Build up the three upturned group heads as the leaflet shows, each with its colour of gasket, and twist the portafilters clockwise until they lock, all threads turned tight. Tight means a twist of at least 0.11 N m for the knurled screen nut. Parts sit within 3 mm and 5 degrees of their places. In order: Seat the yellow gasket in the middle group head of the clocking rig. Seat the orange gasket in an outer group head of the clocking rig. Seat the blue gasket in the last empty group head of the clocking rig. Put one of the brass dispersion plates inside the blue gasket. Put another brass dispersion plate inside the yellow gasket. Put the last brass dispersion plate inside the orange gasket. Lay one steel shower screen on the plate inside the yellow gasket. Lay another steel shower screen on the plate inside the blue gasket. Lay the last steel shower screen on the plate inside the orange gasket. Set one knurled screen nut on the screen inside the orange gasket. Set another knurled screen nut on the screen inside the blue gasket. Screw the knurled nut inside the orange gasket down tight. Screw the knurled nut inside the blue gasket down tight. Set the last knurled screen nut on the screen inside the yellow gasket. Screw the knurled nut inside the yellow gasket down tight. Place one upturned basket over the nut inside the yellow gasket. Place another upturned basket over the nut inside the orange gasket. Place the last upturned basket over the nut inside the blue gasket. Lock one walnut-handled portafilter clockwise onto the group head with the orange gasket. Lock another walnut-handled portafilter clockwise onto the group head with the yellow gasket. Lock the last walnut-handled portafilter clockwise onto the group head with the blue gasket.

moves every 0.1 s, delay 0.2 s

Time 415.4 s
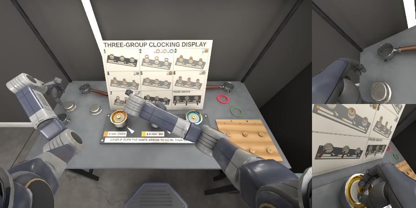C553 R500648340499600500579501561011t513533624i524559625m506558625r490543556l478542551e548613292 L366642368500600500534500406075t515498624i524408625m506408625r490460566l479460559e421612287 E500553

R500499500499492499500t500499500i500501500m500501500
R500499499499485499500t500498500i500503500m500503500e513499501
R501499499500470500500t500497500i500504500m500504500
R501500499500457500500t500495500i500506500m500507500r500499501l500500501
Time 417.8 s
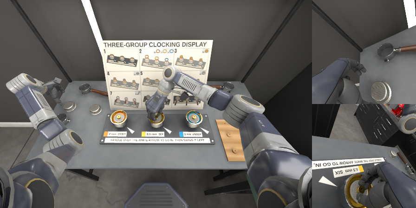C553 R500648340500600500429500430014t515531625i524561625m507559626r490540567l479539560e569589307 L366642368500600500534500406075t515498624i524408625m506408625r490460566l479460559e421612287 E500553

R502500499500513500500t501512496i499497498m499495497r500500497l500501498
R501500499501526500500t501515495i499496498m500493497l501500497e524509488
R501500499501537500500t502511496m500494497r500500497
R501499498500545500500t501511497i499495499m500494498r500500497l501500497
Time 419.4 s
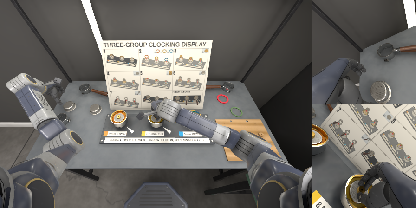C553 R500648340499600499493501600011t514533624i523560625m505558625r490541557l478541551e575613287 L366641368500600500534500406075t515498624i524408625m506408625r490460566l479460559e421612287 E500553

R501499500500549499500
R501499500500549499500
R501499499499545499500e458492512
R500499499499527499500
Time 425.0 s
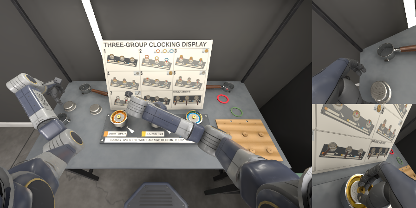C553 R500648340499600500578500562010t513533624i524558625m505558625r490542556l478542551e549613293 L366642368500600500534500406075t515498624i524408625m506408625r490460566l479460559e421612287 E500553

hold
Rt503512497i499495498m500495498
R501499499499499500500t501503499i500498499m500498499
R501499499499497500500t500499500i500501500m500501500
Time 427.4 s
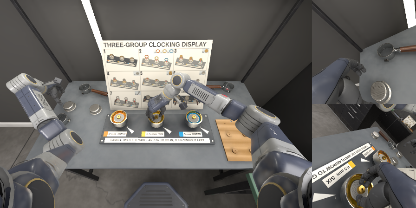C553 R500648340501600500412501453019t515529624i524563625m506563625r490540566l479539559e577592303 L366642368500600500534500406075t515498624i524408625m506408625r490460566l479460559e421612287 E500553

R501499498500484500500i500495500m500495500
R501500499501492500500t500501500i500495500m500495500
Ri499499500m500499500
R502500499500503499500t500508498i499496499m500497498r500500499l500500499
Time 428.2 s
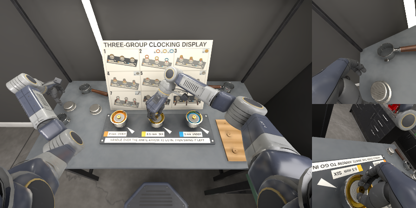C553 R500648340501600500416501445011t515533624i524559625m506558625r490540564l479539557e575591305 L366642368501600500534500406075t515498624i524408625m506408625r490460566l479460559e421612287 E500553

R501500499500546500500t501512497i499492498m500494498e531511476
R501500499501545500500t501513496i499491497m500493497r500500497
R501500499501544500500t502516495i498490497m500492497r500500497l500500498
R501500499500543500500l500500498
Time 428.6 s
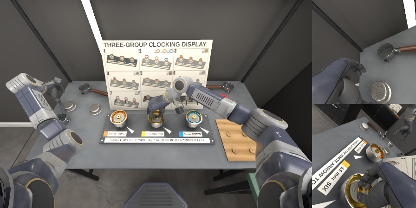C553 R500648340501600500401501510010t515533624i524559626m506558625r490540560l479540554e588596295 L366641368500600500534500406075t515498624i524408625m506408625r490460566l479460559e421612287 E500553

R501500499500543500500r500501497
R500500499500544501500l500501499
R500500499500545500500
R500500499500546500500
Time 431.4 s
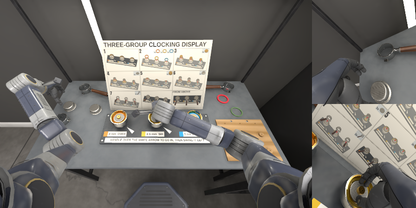C553 R499648340501600499473501596027t514526624i524567626m506568626r490540562l478540557e579611287 L366641368500600500534500406075t515498624i524408625m506408625r490460566l479460559e421612287 E500553

R501499500499454501500r500500502l501499502e526471510
R502500500499456500500r500500502
R502499500500457501500r500500502
R501499500499458501500
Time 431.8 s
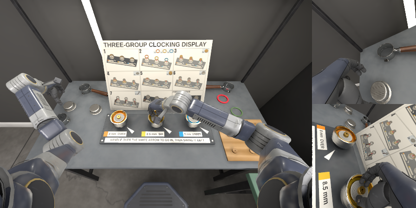C553 R500648340502600500417501556026t515526624i523568626m506568626r490540565l479539559e590600290 L366641368500600500534500406075t515498624i524408625m506408625r490460566l479460559e421612287 E500553

R500499500499457500500i501499500
R500499500500454500500
R500499500500452501500t500505500i500494500m500494500
R500499499499450501500i500494500
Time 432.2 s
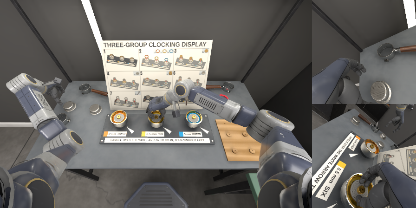C553 R500648340502600500400502492026t515526624i524567626m506568626r490540566l479539559e586594298 L366642368500600500534500406075t515498624i524408625m506408625r490460566l479460559e421612287 E500553

R500499499500457501500t500505500i500494500m500494500e463484524
R500499499500470500500t500504500i500494500m500494500
R501499499500482500500t500504500m500494500
R501499499500490500500t500499500i499499500m500494500
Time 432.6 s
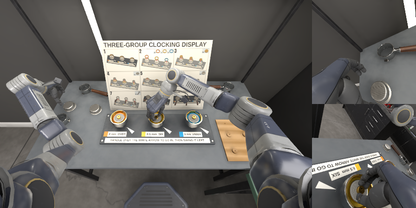C553 R500648340500600500423500436015t515531625i524561626m506561626r490540566l479539559e572589307 L366642368500600500534500406075t515498624i524408625m506408625r490460566l479460559e421612287 E500553

Rt500502499i499496499m500499499
R502500499501502500500t500509498i499493498m500497498r500500499
R502500499501511500500t501515496i499491497m500495497r500500497l500500497
R502500499500523500500m500494497l501500497
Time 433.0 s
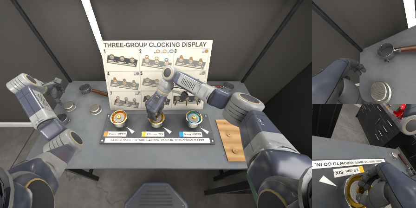C553 R500648340500600500429500430012t515531625i524559626m506558626r490540566l479539559e570588308 L366642368500600500534500406075t515498624i524408625m506408625r490460566l479460559e421612287 E500553

R501500499500535500500t501514496m500493497r500500497e530510484
R501500499500544500500r500500497l501501497
R501499499500547500500t502515495i498491497
R501500499500547500500t503516494m499492496r500500497
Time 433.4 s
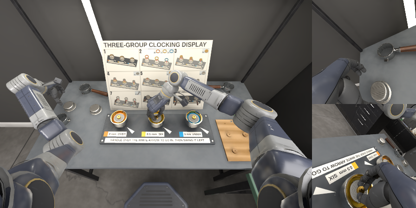C553 R500648340501600500404501472010t514533624i525559626m506558625r490540562l479539556e582592301 L366642368501600500534500406075t515498624i524408625m506408625r490460566l479460559e421612287 E500553

R501500499500546500500t503517494i498490497m499491496r500500497l500500498e517517477
R501499499500544500500l500500498
R500499499500543500500i497490496r500501498
R500500499500544500500
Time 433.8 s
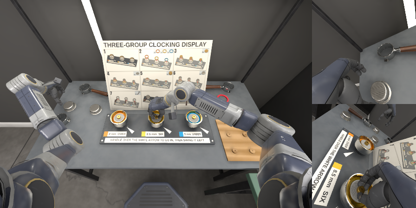C553 R500648340501600499409501540010t514533624i525558626m505558625r490540559l479540553e590599291 L366642368500600500534500406075t515498624i524408625m506408625r490460566l479460559e421612287 E500553

R500500499500546500500t504517494r500501499l500501499
R500499499501548500500
R500499499501549499500r499501499
R500499499500549499500
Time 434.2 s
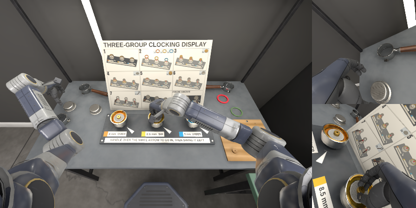C553 R499648340500600499455500590010t514533624i524558626m505557625r491541557l479540552e583609286 L366641368500600500534500406075t515498624i524408625m506408625r490460566l479460559e421612287 E500553

R501499499500549499500l500501499e457508512
R501499499500550499500t505518494i498491497r500501499
R501499500500550499500e453497516
R501499499500549499500
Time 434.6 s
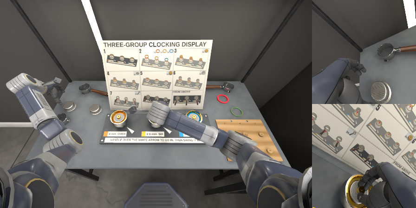C553 R500648340499600500528501596010t513533624i524558625m505557625r490542557l478541551e565614289 L366641368500600500534500406075t515498624i524408625m506408625r490460566l479460559e421612287 E500553

R501499499500546499500
R501499498499529499500t509518494r500501499
R501499498499510500500
Rt512518494m500490495
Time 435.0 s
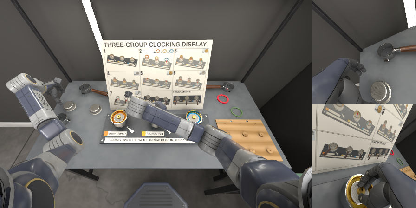C553 R500648340500600500578500562010t510533624i524557625m505559626r490542556l478542551e549613293 L366642368500600500534500406075t515498624i524408625m506408625r490460566l479460559e421612287 E500553

hold
Rt509514496i498493498m500493497
Rt502505499i499497499m500498499
R500499500499497499500t499499500i500500499m500501501
R500499500499491500500t499498500i500502500m500503501
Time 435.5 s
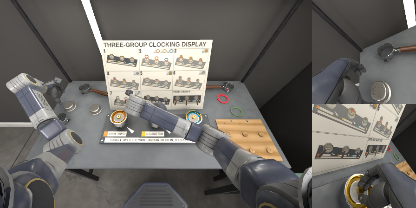C553 R500648340499600500579501561010t511533624i524558626m506557625r490543556l478542551e549613293 L366641368500600500534500406075t515498624i524408625m506408625r490460566l479460559e421612287 E500553

R500499499500484500500t500497500i500503500m500504500e514500500
R500500499500469500500t501496500i500504500m500504499
R501500499499455500500t503494500i500508500m500508499r500498504l500499504e541504491
R502500498499449500500t504497500m500506500r500499503l500499503
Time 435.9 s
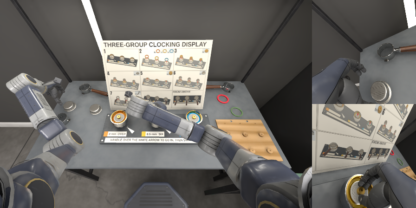C553 R500648340500600500566500575016t509530624i524560626m506561626r490543556l478542551e556614292 L366642368501600500534500406075t515498624i524408625m506408625r490460566l479460559e421612287 E500553

R502500498500448500500t504499500i500504500r500498507l501498506e547499486
R501500498500448500500m501501500r500499504l500500503
R500500498500448500500l500500503e543486493
R501500499500448501500r500500502l500500502
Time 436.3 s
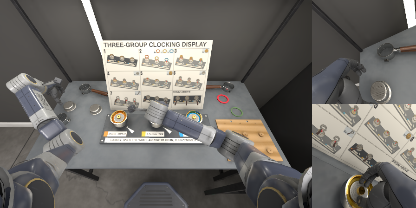C553 R500648340501600499495501600026t514526624i524567626m506568626r490541561l478540555e576613286 L366641368500600500534500406075t515498624i524408625m506408625r490460566l479460559e421612287 E500553

R502500499499450501500r500500502
R502500499499453500500t501500500r500500502
R501500500499455500500r500500502l500500501
R501500500499456501500r500500502
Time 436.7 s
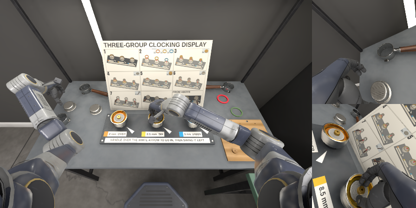C553 R500648340501600500426501568026t514526624i524567625m507568625r490541564l478540558e589603289 L366642368500600500534500406075t515498624i524408625m506408625r490460566l479460559e421612287 E500553

R501500500499457501500
R500499499500456501500
R500499499500452501500i499501500l501499501
R500499499499449500500t500504500i500495500m500495500e464484529
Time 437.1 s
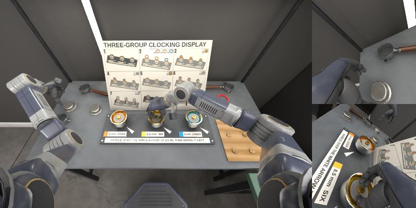C553 R500648340501600500400501508026t515526624i524567625m507568625r490541566l478540559e587596296 L366642368500600500534500406075t515498624i524408625m506408625r490460566l479460559e421612287 E500553

R500499499500449500500i500495500
R500499499500452500500i500495500m500495500
R500499499500464500500t500503500i500495500m500495500
R500498499500478500500t500503500i500495500m500495500e475488511
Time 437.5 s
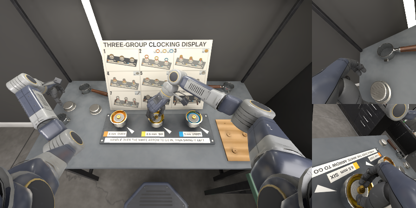C553 R500648340501600501422501437019t515529624i524563625m507564625r490540566l479539560e570589307 L366642368500600500534500406075t515498624i524408625m506408625r490460566l479460559e421612287 E500553

R501499499500488500500t500503500i500494500m500495500
R502499499500494500500t500498500i500500499m500494499
R502500499500500500500t500505499i499495499m500497499
R502500499501506500500t501516495i498490496m499493496r500500498l500500498
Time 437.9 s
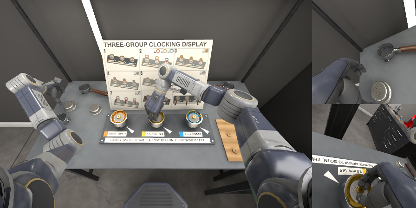C553 R500647340500600500445500416014t515531624i524560626m507559626r490540566l479539560e563586310 L366641368500600500534500406075t515498624i524408625m506408625r490460566l479460559e421612287 E500553

R502500500501518500500t503526491i497485495m499488494r500500497
R502500500500531500500t503527489i497485494m499487493l501500497e529510488
R502500499500541500500t505527489i497485494m499486493r500500497l501501497
R502500499500547500500r500500497
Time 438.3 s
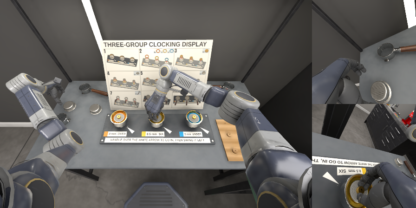C553 R500648340500600500431501427010t513533624i524558626m507558625r490540564l479539558e571589307 L366641368501600500534500406075t515498624i524408625m506408625r490460566l479460559e421612287 E500553

R502500499500550500500t510525490m498484492l500500498e537514475
R501500500500546500500t513525491r500500497l500500498
R500499500501527501500t515524491l500500498
R500499501501509501500
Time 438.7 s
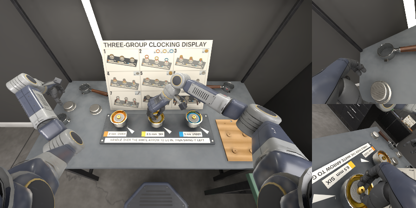C553 R500648340501600499401501488007t507535622i525556625m505559626r490540561l479540555e586595297 L366642368501600500534500406075t515498624i524408625m506408625r490460566l479460559e421612287 E500553

Rt515524490m501483491r500501497l500501498
hold
R500499501500502500500
R500500500500510500500t515524490i496487495r499501499l500501499
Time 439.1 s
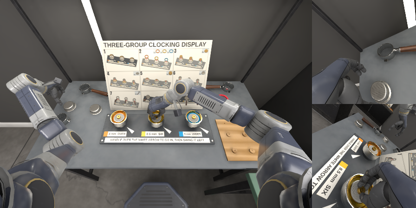C553 R500648340501600500400501503007t509535623i525556625m505559626r491541558l479540553e587596296 L366642368500600500534500406075t515498624i524408625m506408625r490460566l479460559e421612287 E500553

R501500500501519500500
R501500500501529500500e510503491
R501500500500535500500t515525490i496486494r500502499
R501500500500531501500
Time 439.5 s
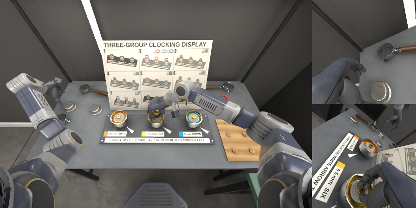C553 R500648340501600500403501523008t510535623i525556625m506559626r490542557l478541551e590596293 L366642368500600500534500406075t515498624i524408625m506408625r490460566l479460559e421612287 E500553

R501500501500523501500
R501500501500512500500t517525489
hold
hold
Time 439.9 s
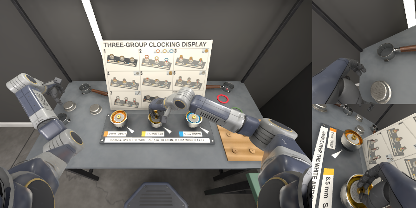C553 R500648340500600499419500559008t510534623i525555625m507560626r490543556l478542551e591600290 L366641368500600500534500406075t515498624i524408625m506408625r490460566l479460559e421612287 E500553

R501500501500510500500
R501500501500520500500t518526489m498482490
R501500500500529500500
R501501501500535500500e481519495
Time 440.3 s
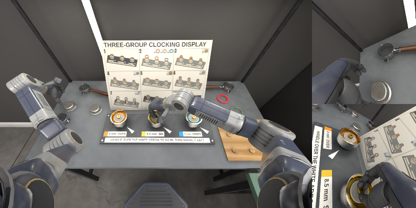C553 R499648340500600499426501567008t510534623i525555625m507560626r490543556l478542551e589602289 L366641368500600500534500406075t515498624i524408625m506408625r490460566l479460559e421612287 E500553

R502500502501532499500t510525490i496486494m504485493
R504500500500524499500t492514494i497488495m505489495
R503501496500513500500m503493497
Rt491511495i497487495m502492496
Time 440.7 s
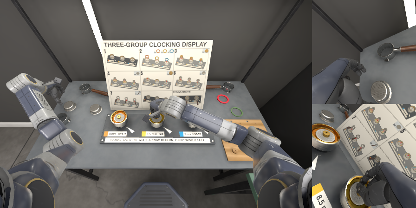C553 R500648341500600500462500593000t528549618i524553624m503551622r490543556l478542551e583609287 L366642368501600500534500406075t515498624i524408625m506408625r490460566l479460559e422612287 E500553

R502501494499501499500m500491496
hold
hold
R500501494t493509496 L501504498
